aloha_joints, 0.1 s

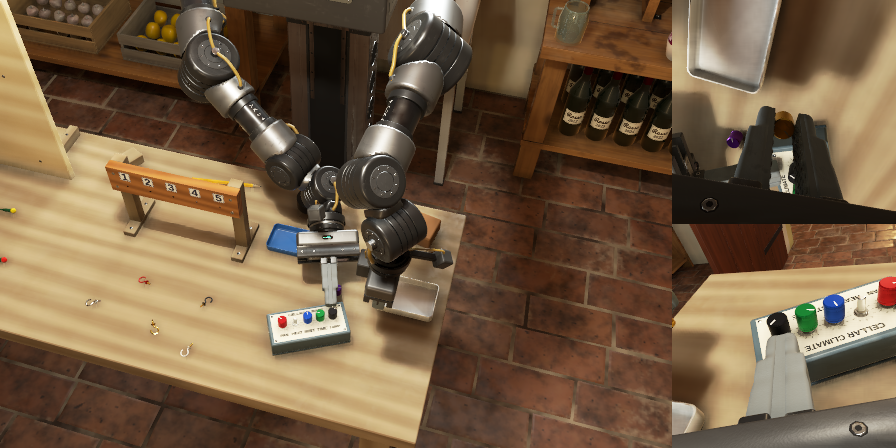R joints 69 -21 -118 48 -1 -50 -68, 674 221 49, 89 32 -33, 33 -94 0, 0. L joints 98 10 -144 39 -61 50 37, 674 308 94, -10 -6 -99, 99 3 -10, 15. Torso joints 734. Camera 1352 413 1106, -62 -17 -77, -27 96 1
[1.704, 0.182, -2.507, 0.678, -1.065, 0.877, 0.647, 0.14, 1.205, -0.365, -2.055, 0.837, -0.017, -0.880, -1.190, 0.00, 0.734]

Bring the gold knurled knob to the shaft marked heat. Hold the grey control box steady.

[1.709, 0.182, -2.523, 0.687, -1.044, 0.886, 0.176, 0.00, 1.200, -0.367, -2.048, 0.826, -0.030, -0.868, -1.191, 0.00, 0.733]
